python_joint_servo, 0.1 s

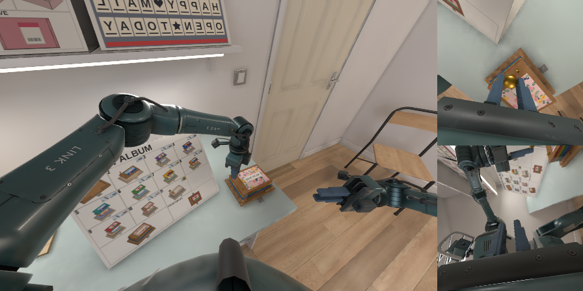R joints 79 75 -115 92 3 81 -36, 359 -261 196, -11 99 2, 1 2 -100, 16. L joints 95 -2 -116 65 -72 70 127, 503 -36 101, -2 1 -100, 91 -41 -2, 24. Torso joints 437. Base. Head 4 39. Camera 115 6 556, 78 5 -63, 7 -100 0
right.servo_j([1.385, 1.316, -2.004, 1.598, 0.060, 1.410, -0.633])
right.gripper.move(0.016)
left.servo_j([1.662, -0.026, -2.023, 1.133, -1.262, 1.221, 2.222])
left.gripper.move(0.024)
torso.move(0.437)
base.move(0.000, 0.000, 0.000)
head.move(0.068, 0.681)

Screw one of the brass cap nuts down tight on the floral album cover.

left.servo_j([1.651, -0.049, -2.033, 1.085, -1.247, 1.217, 2.371])
left.gripper.move(0.016)
head.move(0.068, 0.678)
